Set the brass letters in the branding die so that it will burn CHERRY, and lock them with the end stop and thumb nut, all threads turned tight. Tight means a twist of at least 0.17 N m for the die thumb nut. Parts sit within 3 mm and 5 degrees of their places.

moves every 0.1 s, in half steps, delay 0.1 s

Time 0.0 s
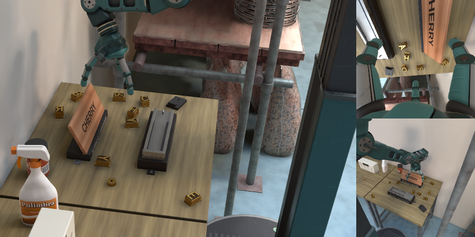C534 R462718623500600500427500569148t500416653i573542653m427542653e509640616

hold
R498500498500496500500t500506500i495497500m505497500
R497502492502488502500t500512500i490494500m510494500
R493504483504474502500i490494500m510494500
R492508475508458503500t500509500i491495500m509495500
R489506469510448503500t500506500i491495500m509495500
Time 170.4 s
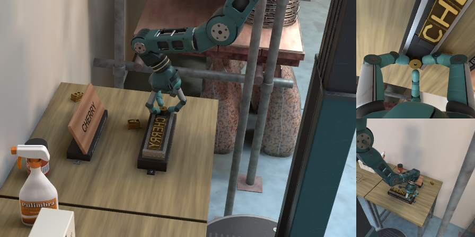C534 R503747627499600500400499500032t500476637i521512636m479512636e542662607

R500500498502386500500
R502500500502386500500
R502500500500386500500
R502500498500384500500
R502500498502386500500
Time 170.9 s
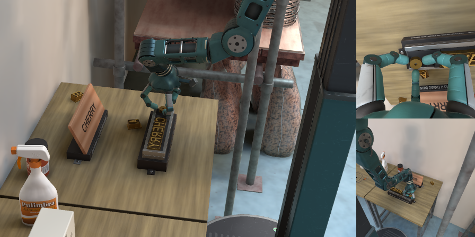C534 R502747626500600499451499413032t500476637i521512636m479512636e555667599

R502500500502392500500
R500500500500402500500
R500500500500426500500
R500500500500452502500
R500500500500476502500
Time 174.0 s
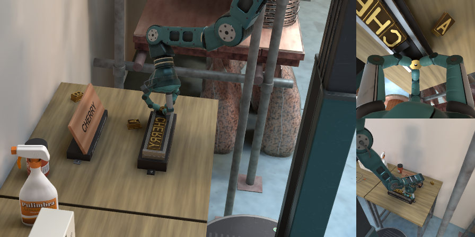C534 R503747626500600500488500599020t500482636i516509636m484509636e553665609

R500500502502616500500t500508495i488492491m513492490
R500500502502614500500t500506495i489493492m511493491
R500500502502614500500t500506496i490494493m510494492
R500500502502614498500t500507496i489493492m512493491
R500500502502614500500t500509494i487492490m514492489
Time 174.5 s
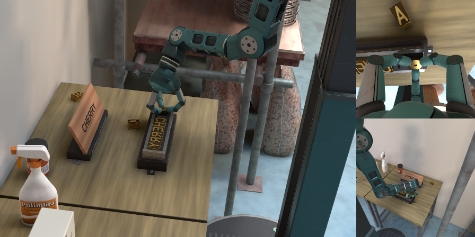C534 R503747626500600500580500560020t500481636i516509636m484509636e569669599

R500500502502602500500t500510494i486491489m515491488
R502500502500590500500
R500500502500574502500i486491489
R500498502502556502500i486491489
R500498502502534500500
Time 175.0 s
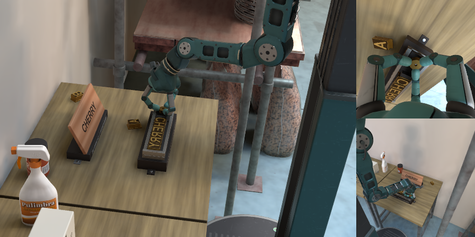C534 R503747626500600500598500481020t500481636i516509636m484509636e576669594

R498500502500516500500
hold
Rt500509494i487492490m513491489
hold
Rt500504497i493496495m507495495
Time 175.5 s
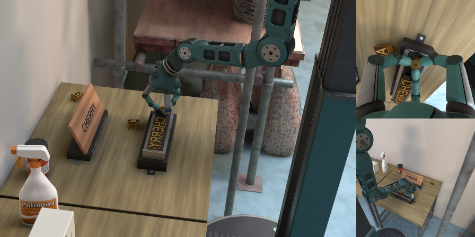C534 R503747626500600499596500471020t500481636i516509636m484509636e576669594

R500500502502498500500t500501500i499500500m499500500
Rt500499500i501500500
R500498500502498498500t500498500i502501500m498501500
R500498500502488498500t500497500i502501500m498501500
R500500500500472500500t500497500i502501500m498501500
R502502500500454500500t500496500i503502500m497502500
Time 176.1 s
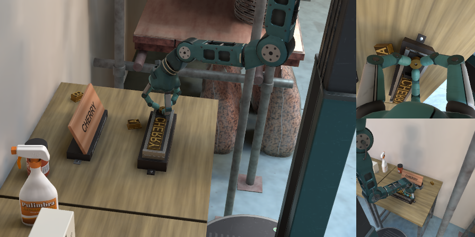C534 R502746626500600500597500477025t500479636i518510636m482511637e576669594

R502502500500434498500
R500500500500418500500
R500500500498402500500
R498500502500390500500
R498498502500384500500
